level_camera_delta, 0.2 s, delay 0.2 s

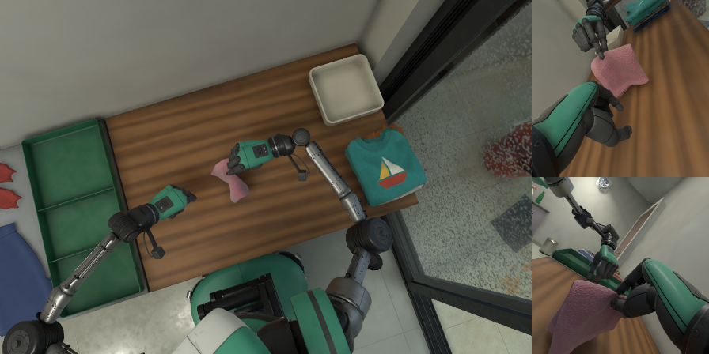R -97 1016 185, -66 71 -24, -67 -71 -23, 2, tips 14 32 125, 16 53 126, 7 45 63, -10 43 56, -22 42 51. L -235 1074 96, 13 99 10, -76 16 -62, 18, tips 15 -24 124, 15 -70 125, 7 -43 74, -10 -41 66, -22 -39 60. Base. Camera 1164, 0 99 17, 100 0 0

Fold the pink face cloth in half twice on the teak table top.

R523516511500500500498t501515496i502488496m500500500r500500500l501499501 L500500500500500500499t500499500i500501500m500500500r500500499l500500500 B500500500
